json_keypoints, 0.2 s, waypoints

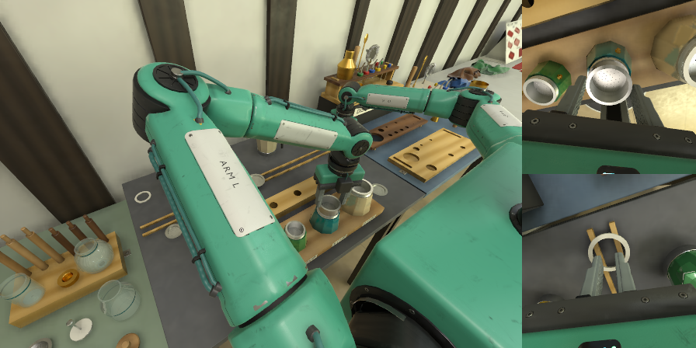R 645 -440 40, 1 1 -100, -99 13 0, 17. L 363 -86 122, 0 1 -100, -42 -91 -1, 61. Base. Camera 109 314 619, 62 -40 -68, -55 -84 0
{"right": {"points": [644.6, -440.7, 160.5, 663.7, -442.5, 40.5, 626.8, -437.7, 40.4]}, "left": {"points": [363.4, -87.2, 241.7, 345.7, -122.8, 121.4, 379.9, -49.5, 121.9]}, "base": [0.0, 0.0, 0.000]}

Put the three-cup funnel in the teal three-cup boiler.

{"right": {"points": [644.6, -441.1, 152.6, 663.6, -442.9, 32.7, 626.8, -438.1, 32.6]}, "left": {"points": [362.3, -87.2, 233.5, 346.6, -118.9, 113.3, 377.1, -53.6, 113.7]}, "base": [0.1, -0.1, 0.000]}
